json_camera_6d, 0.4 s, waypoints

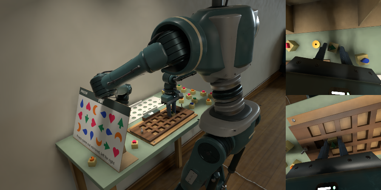R 161 101 1217, 10 91 39, -72 34 -61, 29. L -135 175 1130, -19 98 3, -44 -12 89, 42. Base. Camera 628, -9 -91 -40
{"right": {"position": [0.161, 0.101, 1.217], "rotation": [0.688, 0.221, -0.691, -0.719, 0.338, -0.608], "gripper": 0.029}, "left": {"position": [-0.135, 0.175, 1.130], "rotation": [-0.876, -0.155, -0.458, -0.444, -0.117, 0.889], "gripper": 0.042}, "base": [0.000, 0.000, 0.000]}

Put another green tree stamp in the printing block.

{"right": {"position": [0.161, 0.102, 1.217], "rotation": [0.688, 0.216, -0.693, -0.719, 0.337, -0.608], "gripper": 0.043}, "left": {"position": [-0.134, 0.174, 1.130], "rotation": [-0.876, -0.154, -0.458, -0.444, -0.117, 0.888], "gripper": 0.027}, "base": [0.000, 0.000, 0.000]}
